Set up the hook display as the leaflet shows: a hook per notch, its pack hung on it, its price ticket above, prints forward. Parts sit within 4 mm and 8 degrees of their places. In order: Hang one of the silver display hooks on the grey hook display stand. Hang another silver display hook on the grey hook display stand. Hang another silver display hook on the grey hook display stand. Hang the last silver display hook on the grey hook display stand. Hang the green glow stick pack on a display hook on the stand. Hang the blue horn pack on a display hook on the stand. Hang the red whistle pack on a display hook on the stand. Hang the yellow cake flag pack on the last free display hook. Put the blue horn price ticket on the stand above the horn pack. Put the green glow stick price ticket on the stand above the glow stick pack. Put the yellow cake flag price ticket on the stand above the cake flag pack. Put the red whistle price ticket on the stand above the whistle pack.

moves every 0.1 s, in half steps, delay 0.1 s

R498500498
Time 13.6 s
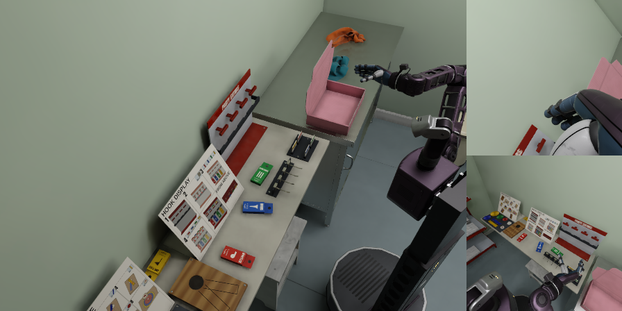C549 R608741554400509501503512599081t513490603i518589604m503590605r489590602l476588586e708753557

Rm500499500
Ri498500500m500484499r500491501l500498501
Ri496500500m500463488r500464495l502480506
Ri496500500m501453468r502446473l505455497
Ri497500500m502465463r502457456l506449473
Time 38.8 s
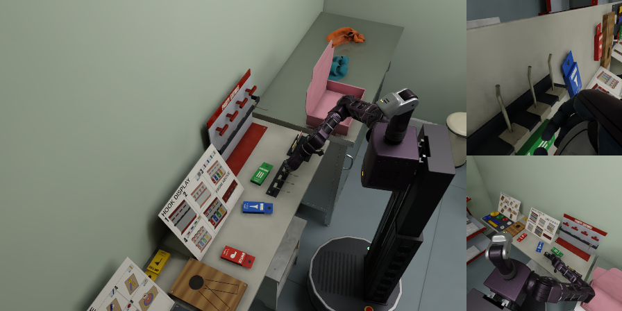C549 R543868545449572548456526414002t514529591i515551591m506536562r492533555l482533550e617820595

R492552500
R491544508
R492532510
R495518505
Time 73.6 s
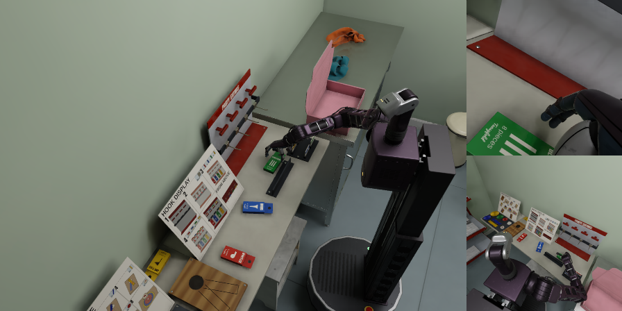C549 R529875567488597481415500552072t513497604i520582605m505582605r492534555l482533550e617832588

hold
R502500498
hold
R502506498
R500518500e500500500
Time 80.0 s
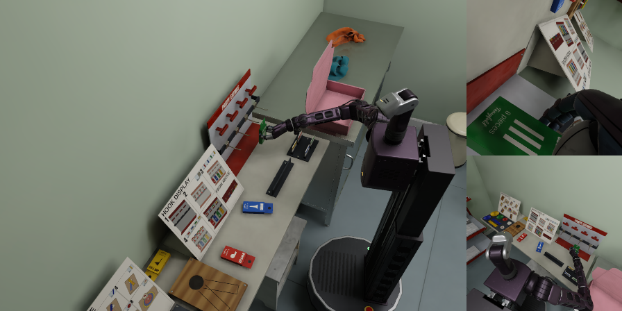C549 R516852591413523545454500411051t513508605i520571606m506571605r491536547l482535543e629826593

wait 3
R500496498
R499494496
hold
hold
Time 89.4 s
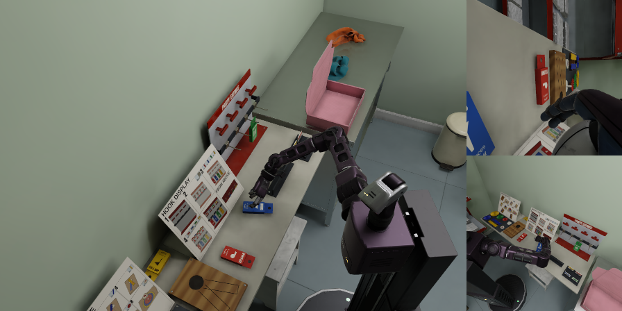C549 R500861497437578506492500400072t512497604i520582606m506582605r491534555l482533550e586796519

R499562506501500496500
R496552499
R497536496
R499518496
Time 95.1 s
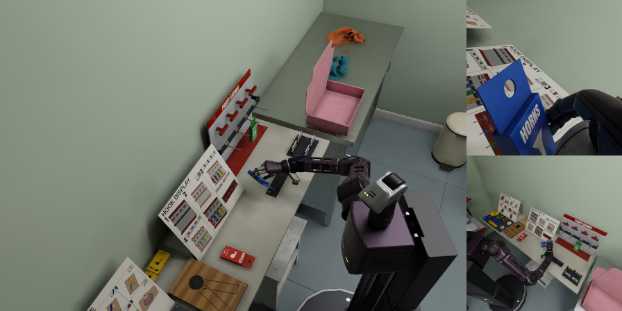C549 R507857525422563501438424483051t512507604i520570606m505570605r492535548l482534544e611826503

R511494537458546512500
R511494537458546512500
R509494537458546512500
R511494535458544512500
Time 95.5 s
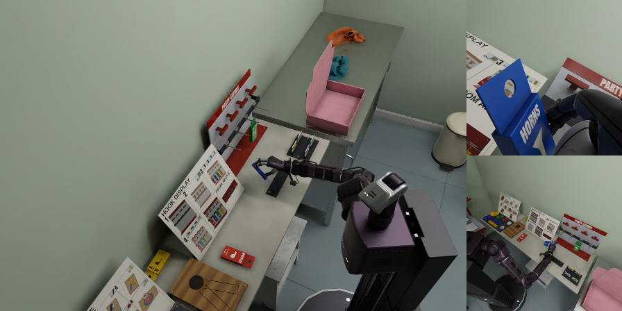C549 R510856533419558508446420527051t512507604i520570606m505570605r492535548l482534544e614834494

R511492535458544512500
R509492537458546512500
R509494537458546512500
R509494535458544512500
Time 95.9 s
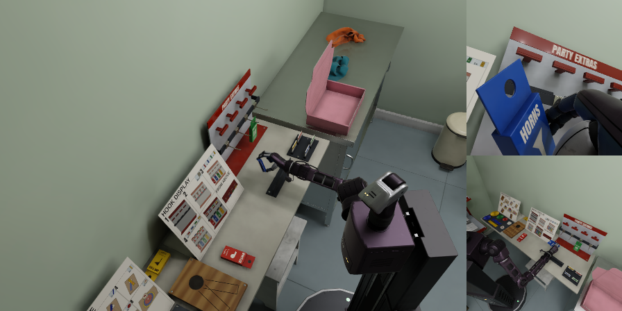C549 R512854542418554517468431566051t512507604i520570606m505570605r492535548l482534544e612843485

R509492535458544512500
R509492537458546512500
R509492537458546512500e424534464
R507492537459546510500e416524476
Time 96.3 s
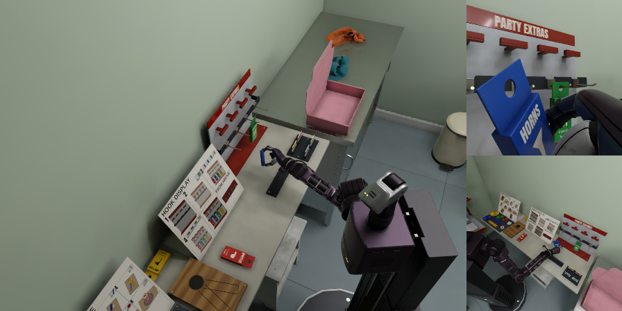C549 R514853550420554526499455589051t512507604i520570606m505570605r492535548l482534544e602852475

R508492539457546510500
R504494540458544512500
R494496540463540509500
R482500542469536508500
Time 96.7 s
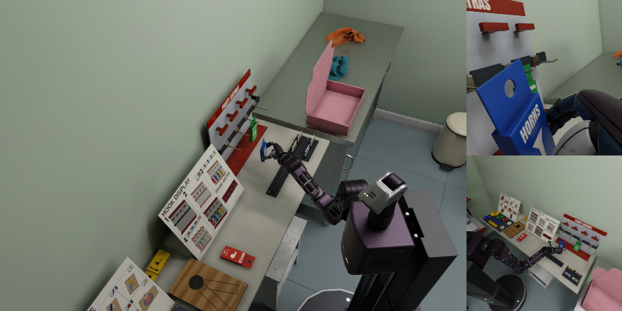C549 R516852558424556533530485594051t512507604i520570606m505570605r492535548l482534544e584856471

R465508541476526505500
R452514538486516503500
R453514530
R463512519
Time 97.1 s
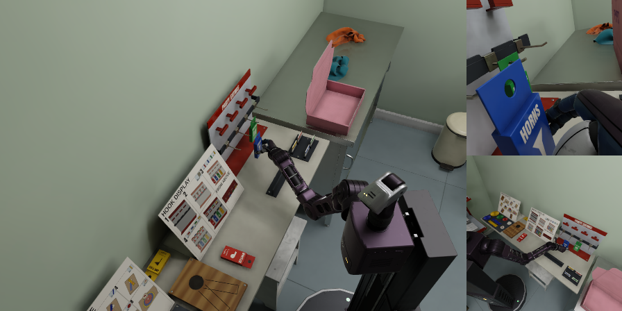C549 R508855567428559537546501589051t512507604i520570606m505570605r492535548l482534544e566851475

R479504508
R494500501500500500500
hold
hold
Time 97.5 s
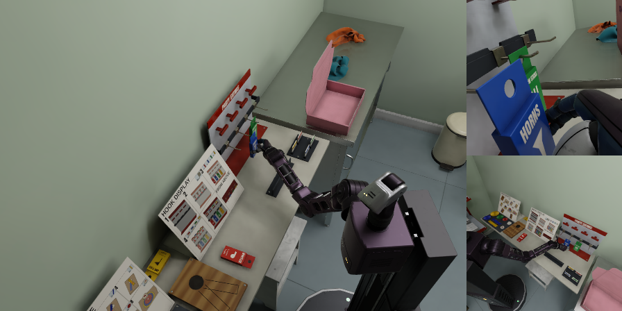C549 R504856569428559537546500589051t512507604i520570606m505570605r492535548l482534544e561848477

hold
R489496504503502504500
R478496510503502506500
R470500514
R470502514502500502500
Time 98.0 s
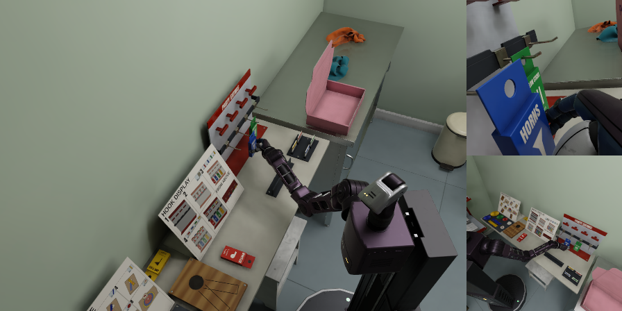C549 R502856570427557538547500589051t512507604i520570606m505570605r492535548l482534544e559847477

R472502514
R474500511
R476500511
R479502508
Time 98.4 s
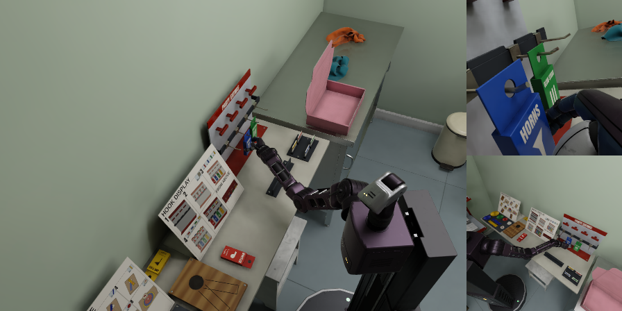C549 R496857574427557538547500589051t512507604i520570606m505570605r492535548l482534544e554843480

R489500504
hold
hold
hold
hold
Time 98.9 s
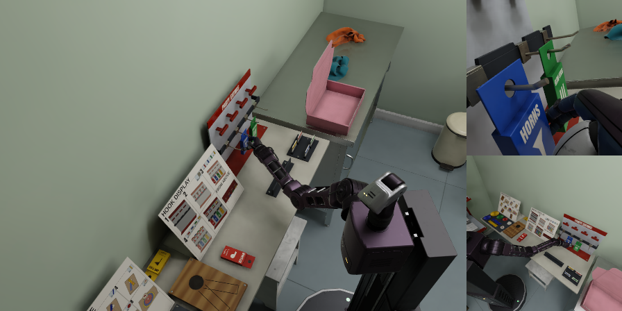C549 R493857575427557538547500589051t512507604i520570606m505570605r492535548l482534544e552841481

R499504496498500500500
R499510496t501512500i499494500m500495500r500501499l500501499
Rt500504500i500498500m500498500r500501500l500501500
Rt500499500i500501500m500501500r500499500l500500501
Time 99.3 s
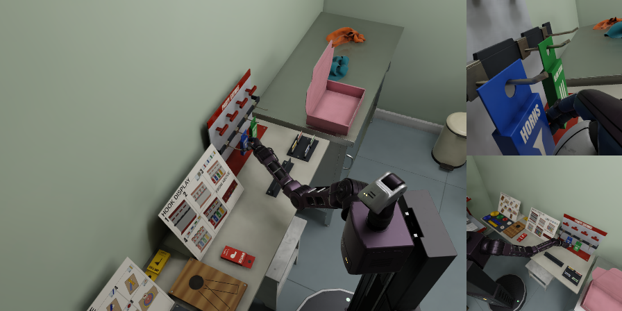C549 R493858575427557538547501589051t513507605i519570606m505571605r492535547l482534543e552841481

Rt500497500i500503500m500503500r500499500l500499501
Rt500495500i500505500m500505500
Rt500493500i500508500m500508500r500500503l501499502
R502498498t500495500i500506500m500506500r500499503l501499503
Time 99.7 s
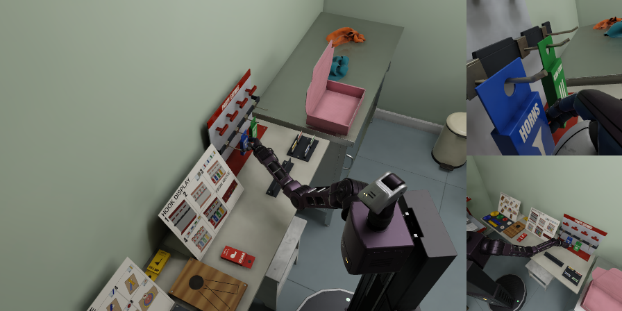C549 R493859575427557538547501589060t513502605i520575606m505575605r492534548l482534544e552841481

Rt500498500m500503500r499501504
R505496495r500500504
R520484488l500500501e520512498
R539470478r500499503l500500501
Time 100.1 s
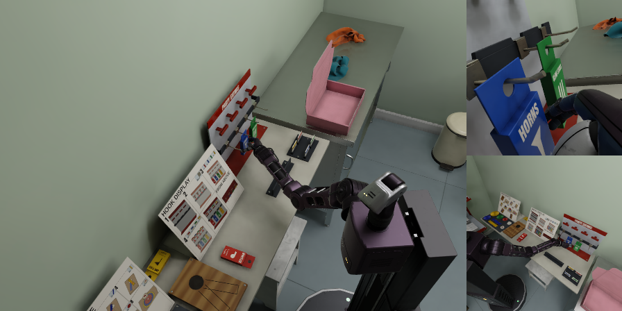C549 R493858574427557538547501588068t513499605i520579606m505579605r492534553l482533547e552841481

R559468468502500500500r500500502l500500501
R569476458504498499500t500498500i500502500m500503500l500500501
R560484443509488496500r500500501l500500501
R539490429518474490500m500502500l500500501
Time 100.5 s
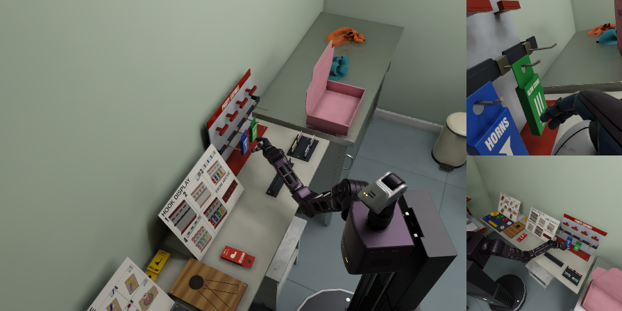C549 R505853568427556538546499589070t513498605i520581606m505581605r492534555l482533548e561848476

R513496420528464486500l500500502e593534474
R494502416534456485500
R483506414535452483500
R479506414535452483500
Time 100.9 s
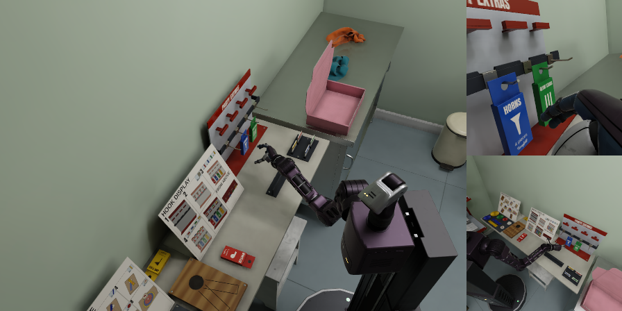C549 R507852551423557530520477595072t513497605i520581606m505582605r492534555l482533550e579856470

R477506413535452483500
R477506413535450483500
R477506413537450483500
R477506415537450483500
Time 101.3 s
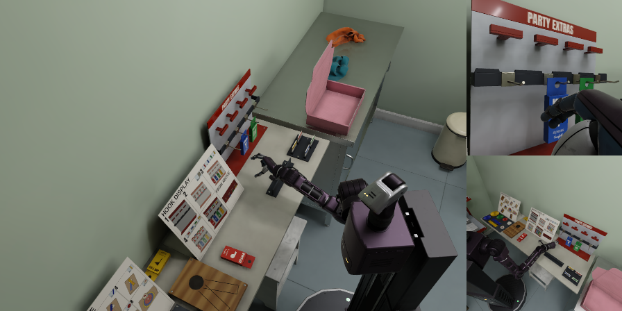C549 R503853533423561519484453587072t513497605i520581606m505582605r492534555l482533550e595855470

R475504415536450485500
R475504413535450483500
R475506413535450483500
R477506413537450483500
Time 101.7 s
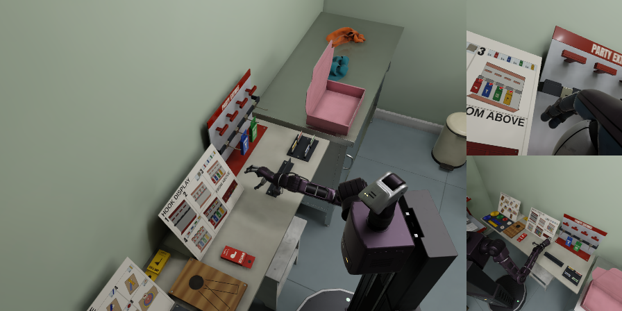C549 R498855516426567509451437561072t513497605i520581606m505582605r492534555l482533550e606850478

R477504413537452483500e506446574
R475504413535452483500e493442579
R475504413535450481500e476438578
R475504411537450481500e462434577
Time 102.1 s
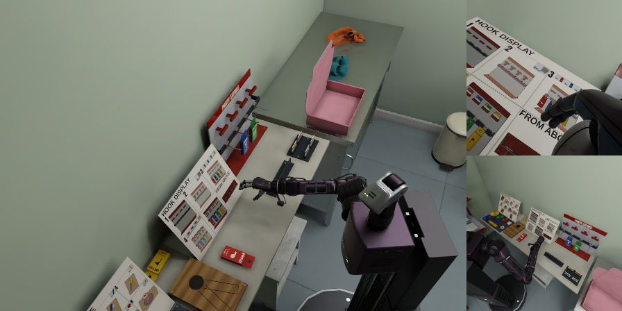C549 R494856498432574503429434523072t513497605i520581606m505582605r492534555l482533550e607840492

R475504411537450483500
R475504411535450483500
R475504411537450483500
R475504411537450483500
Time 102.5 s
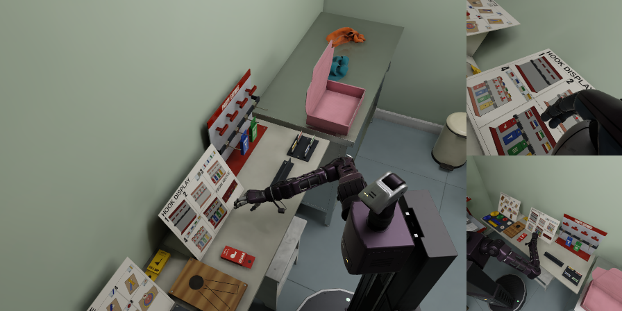C549 R489857480441581501420443480072t513497605i520581606m505582605r492534555l482533550e597827506

R475504413537452483500
R475504415537452481500e399450516
R476502417537452481500
R477502415535452483500
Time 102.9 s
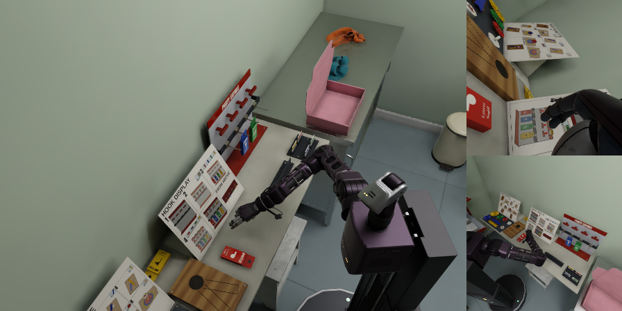C549 R484859462451587506428463441072t513497605i520581606m505582605r492534555l482533550e577815513

R477504415535452483500
R477506415535452483500
R479516425531458484500
R483532442524468487500
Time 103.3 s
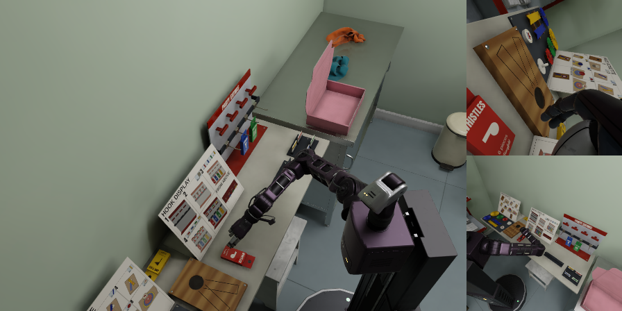C549 R480860445459590513449490414072t513497605i520581606m505582605r492534555l482533550e557815507

R487550466513480493500
R493558485
R497554496502498500500
R500544498
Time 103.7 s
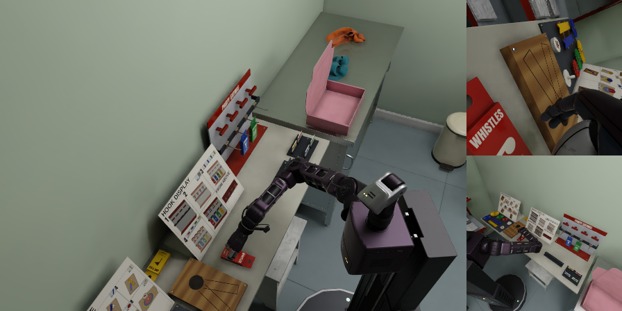C549 R477871439461591516460499408072t513497605i520581606m505582605r492534555l482533550e549819500

R500524498
hold
hold
hold
R500514500
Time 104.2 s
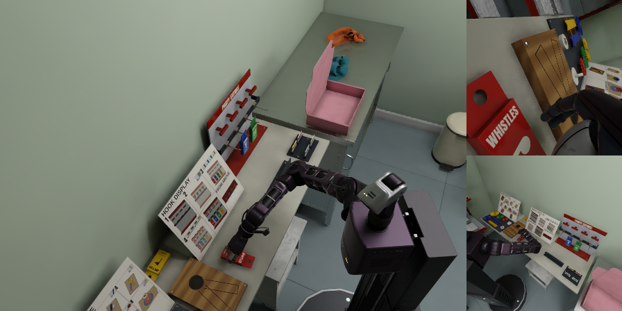C549 R477875439461591517460500408072t513497605i520581606m505582605r492534555l482533550e549822498

R500528500
R500532500
R500526500
R500518500
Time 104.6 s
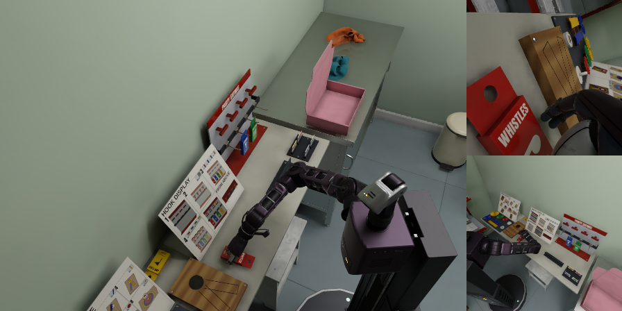C549 R477880439461591517460500408072t513497605i520581606m505582605r492534555l482533550e549823497

hold
hold
Rt500505500i500496500m500495500
hold
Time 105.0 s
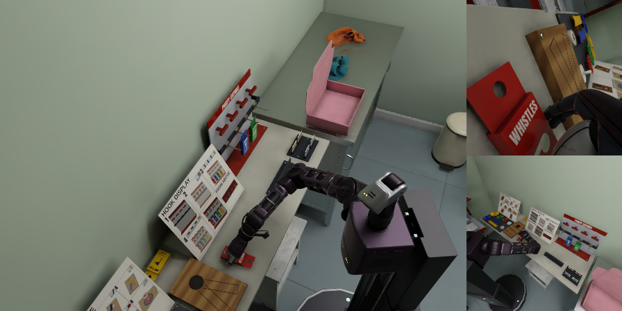C549 R477882440461591517460500408072t513497605i520581606m505582605r492534555l482533550e549824497

Rm500495500
Rt500504500i500497500m500495500
Rt500504500i500497500m500495500
Rt500504500i500497500m500495500
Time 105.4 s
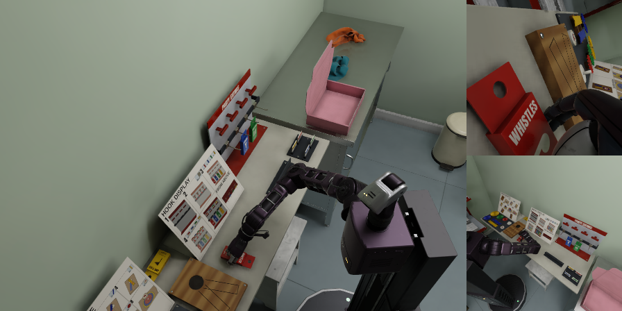C549 R477882440461591517460500408061t513502605i520577606m505576605r492534555l482533550e549824497

Rt500504500i500497500m500495500
Rt500504500i500497500m500495500
Rt500499500i500496500m500501500
Rm500501500
Ri500496500
Rt500504500i500500499m500497500
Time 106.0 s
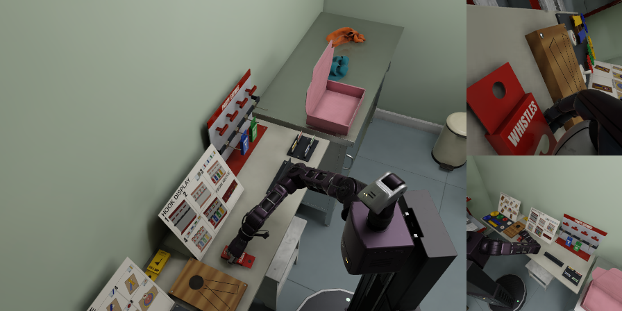C549 R477882440461591517460500408055t513504605i520572606m505572606r492534555l482533550e549824497

Rt500511500i500498500m500495499r500500498l501500498
Rt501517499i500495500m500492499
Ri500493500r500500497
Rt501515498i500492499m500491498l501500498
Rm500490498r500500498
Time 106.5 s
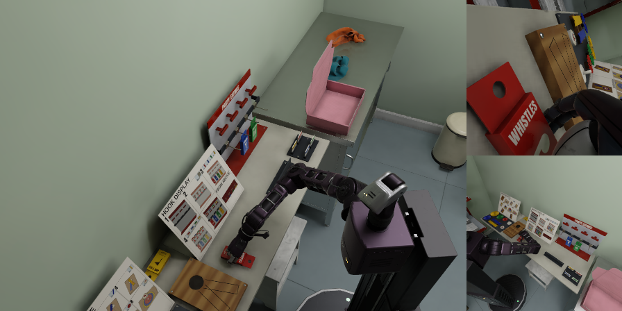C549 R477882440461591517460500408051t513507605i520571605m506571605r492534553l482533548e549824497

Rr500500498l500500498
Rt500516499i499493500m499492499r500500498l500500498
hold
R502488498r500500498l500500498
R502468498
R500446498
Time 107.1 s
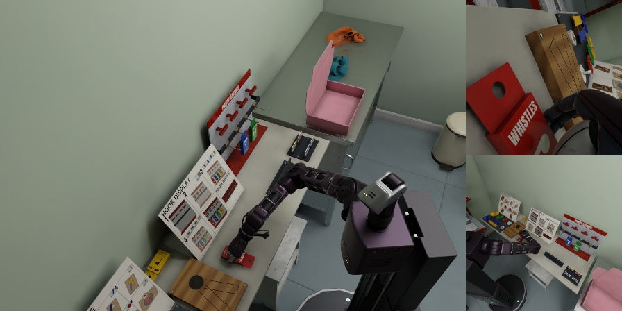C549 R477882440461591517460500408051t513507604i520570605m505570605r492533550l482533545e549824497

R502430498r500501498l500501499
R504422509493506503500
R510424531481520508500
R518442550472532514500
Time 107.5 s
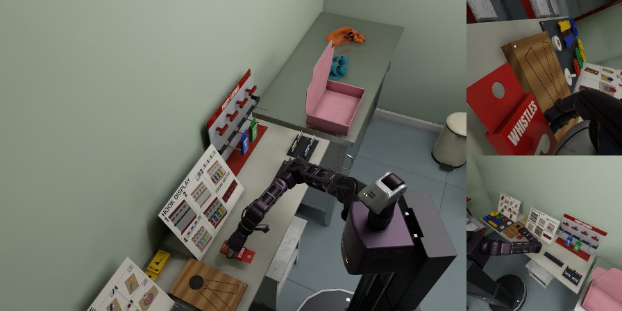C549 R477868440461591516459498409051t513507605i520570605m505570605r492534548l482534544e549819501

R522464563467538517500r499501499l500501499
R523482565463542517500
R523492565461542518500
R522496563461542520500
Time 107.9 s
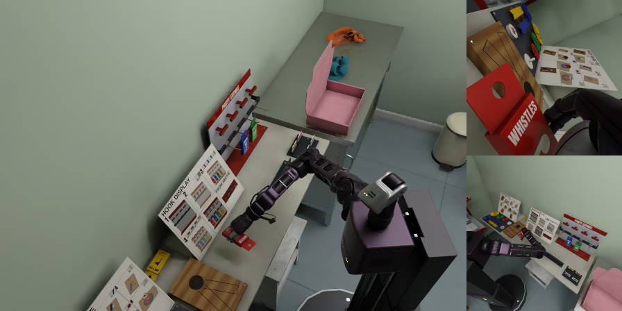C549 R480859452454589506438473426051t513507605i520570605m505570605r491535547l482535543e564815510

R523496565461544520500
R523496565461544520500
R521498567463544517500
R522498569463546517500
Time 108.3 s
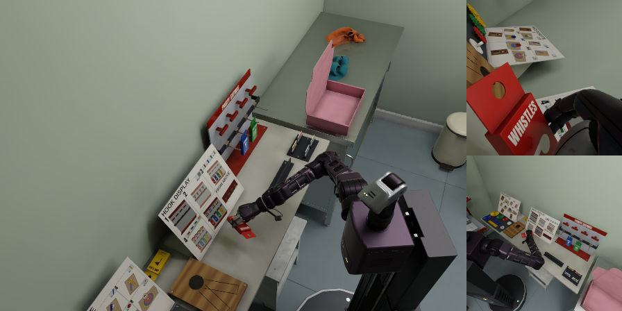C549 R484858465443582497426447458051t513507605i520570605m505570605r491535547l482535543e584823509

R524498569463546519500
R523500567463546519500
R523500567463546517500
R523500567461544518500
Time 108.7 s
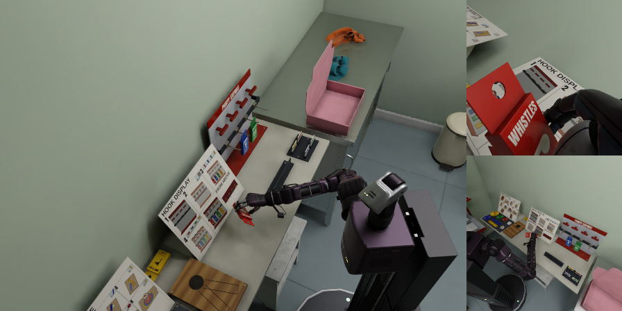C549 R489856479431573495427431498051t513507605i520570605m505570605r491535547l482535543e601839495

R521500565461544518500
R520500563463546517500
R520500563461546518500
R520500561461544520500
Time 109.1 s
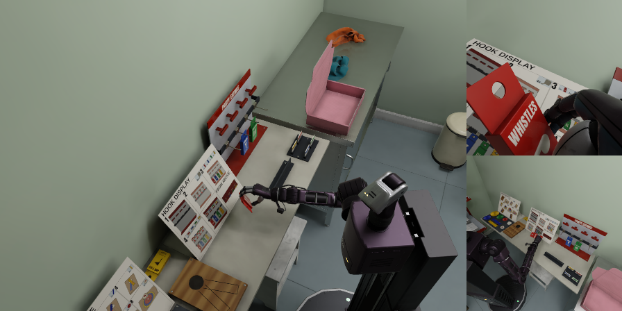C549 R493855493422562499442428539051t513507605i520570605m505570605r491535547l482535543e607850477

R520500563461546520500
R520500561461546518500
R520498559461544518500
R518498562461544518500
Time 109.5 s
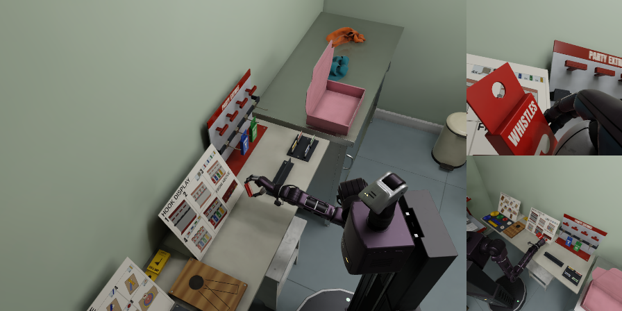C549 R497854507415552509469438572051t513507605i520570605m505570605r491535547l482535543e601858459

R518498562460544516500
R518498560460544516500e419508449
R517498556461544518500e427502471
R515498558461544518500e431498491
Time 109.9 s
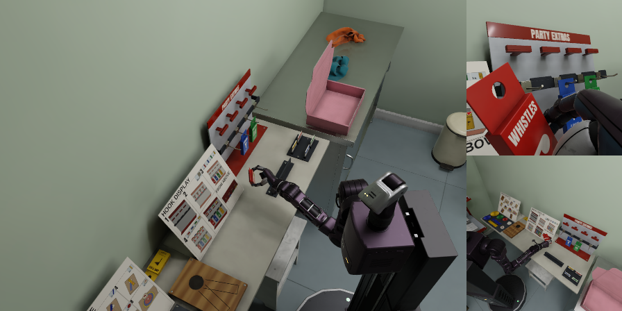C549 R501853521413545521501459591051t512507605i520570605m505570605r491535547l482535543e587861446

R514498562461546518500e432492505
R506500562464542515500e420486509
R491504559468536514500e409480512
R471512552476526511500
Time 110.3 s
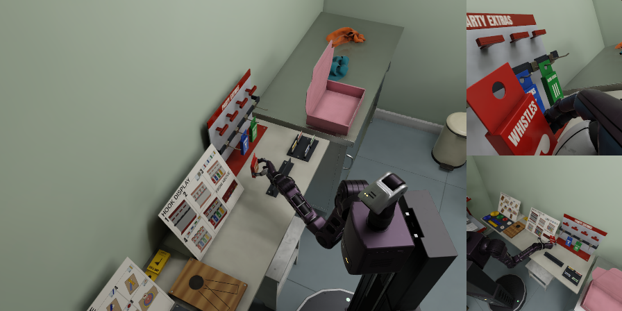C549 R504852535416542536533487593051t512507605i520570605m505570605r491535547l482535543e573859447

R455516543485516505500
R451518530492508502500
R457514521
R471510510
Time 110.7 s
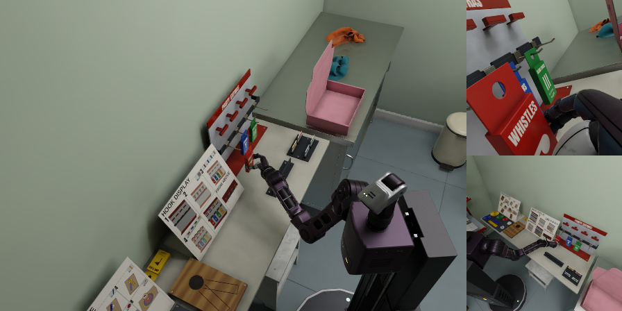C549 R497855545419542541546500589051t512507605i520570605m505570605r491535547l482535543e557855451

hold
R498500498
hold
hold
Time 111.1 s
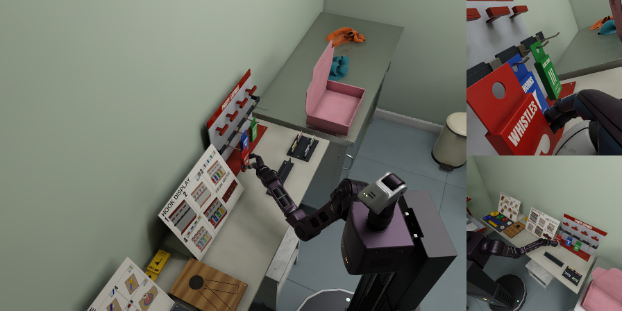C549 R493856547420542541546500589051t512507605i520570605m505570605r491535547l482535543e554853452

R489496504502500502500
R478496510
R470498514
R468504514
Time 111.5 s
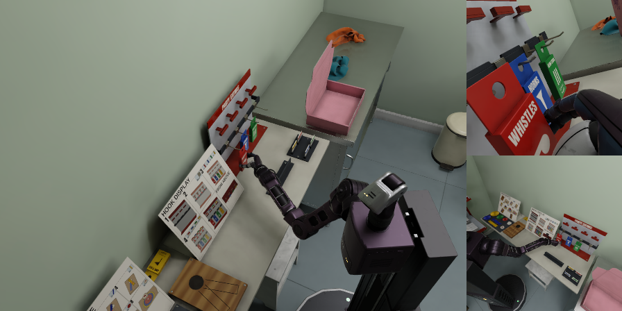C549 R490856548419541542546500589051t512507605i520570605m505570605r491535547l482535543e552852453

R470504514
R474502513500500502500
R476500511
R480500510
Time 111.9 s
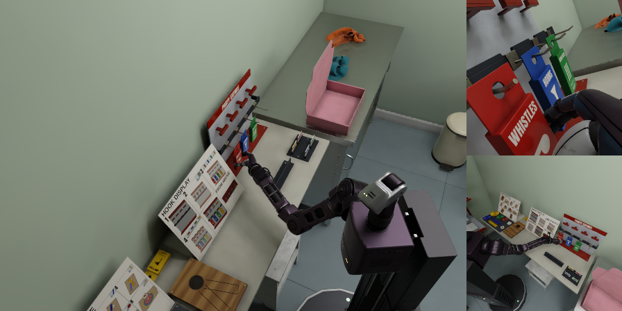C549 R484857552419541542546500589051t512507605i520570605m505570605r491535547l482535543e546848456

R487498505
hold
hold
hold
hold
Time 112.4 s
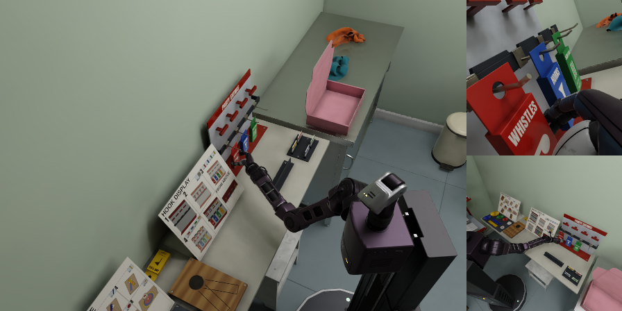C549 R481857553419541542546500589051t512507605i520570605m505570605r491535547l482535543e544846457

hold
hold
R502500500
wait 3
R502502498
R504506497500498500500t501512499i499494500m501494499r500501500
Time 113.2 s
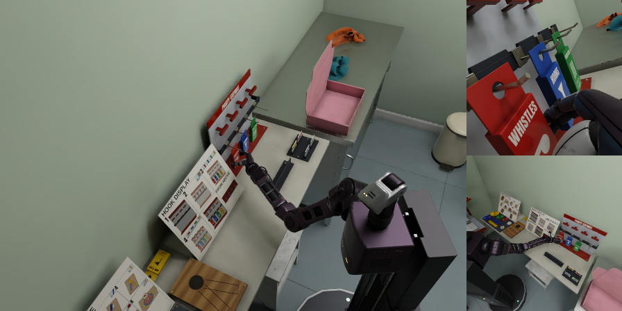C549 R481857553419541542546500589051t512507605i520570605m505570605r491535547l482535543e544846458

R502506498t500504500i500498500m500498500
R502500498t500499500i500501500m500501500r500499500
Rt500497500i500503500m499503500r500499500
Rt500495500i500505500m500505500
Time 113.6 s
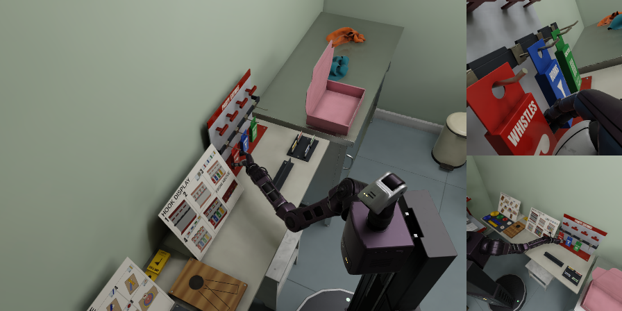C549 R481859553419541541545500589053t513506604i519571605m505571605r491535547l482535543e544846458

Rt500493500i500508500m500508500r500500503l500499503
Rt500495500i500506500m500506500r500499503
Rt500498500i500503500m500503500r500499506l500499505
R504498497l500499502
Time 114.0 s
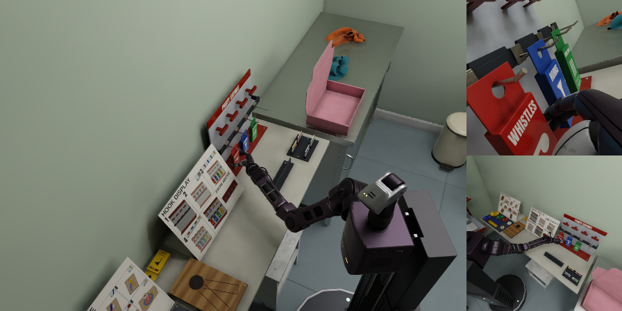C549 R481859553419541541545500589067t513499605i520579605m505579605r492534549l482534545e544846458

R518488490
R535480481500502500500r500500502l501500501
R550478472r500500502e541528478
R561482466
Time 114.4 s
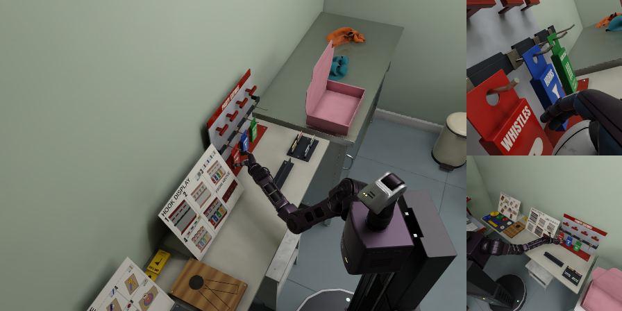C549 R485857551419541542546500589068t513499605i520579605m505579605r492534554l482533547e547848456

R572484462l500500501
R579480458l500500501
R581472456l500500501
R579464456l500500501e564524475
